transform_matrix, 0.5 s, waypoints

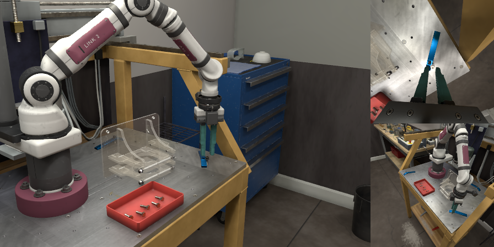R 402 -200 46, 0 0 -100, 75 -66 0, 17. Camera -449 -737 483, 76 56 -33, 59 -81 1
matrix: 0.664 0.748 -0.004 0.402 0.748 -0.664 0.001 -0.200 -0.002 -0.004 -1.000 0.046; gripper: 0.017

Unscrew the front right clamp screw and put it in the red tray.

matrix: 0.664 0.747 -0.002 0.404 0.747 -0.664 0.002 -0.199 0.000 -0.003 -1.000 0.036
